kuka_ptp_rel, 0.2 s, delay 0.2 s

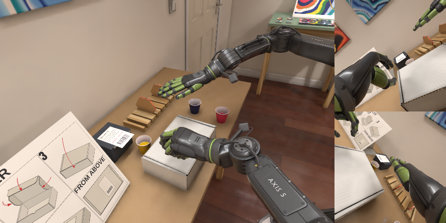R joints 92 41 -92 94 57 -40 41, 626 -99 147, 31 15 -94, 83 45 34, 30, tips 55 104 75, 27 144 97, 4 153 102, -18 144 97, -40 123 85. L joints 87 51 -95 111 14 -45 83, 604 145 149, 55 -17 -82, -80 19 -57, 34, tips 15 -23 124, 24 -70 125, 6 -73 125, -10 -41 66, -21 -39 59. Torso joints 389. Base. Camera 473 565 614, 26 -76 -60, -96 -29 -5

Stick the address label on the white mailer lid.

R: PTP_REL {A1 0.06, A2 0.05, A3 0.06, A4 0.10, A5 0.02, A6 -0.10, A7 0.01}
R: GRIP(29.9)
L: PTP_REL {A1 -2.24, A2 -7.48, A3 1.56, A4 -10.50, A5 -5.77, A6 0.29, A7 4.30}
L: GRIP(20.1)
L: SET_thumb({thumb_x -0.6, thumb_y 2.7, thumb_z 1.9})
L: SET_index({index_x 0.1, index_y -1.7, index_z 1.1})
L: SET_middle({middle_x 0.0, middle_y -0.5, middle_z 1.3})
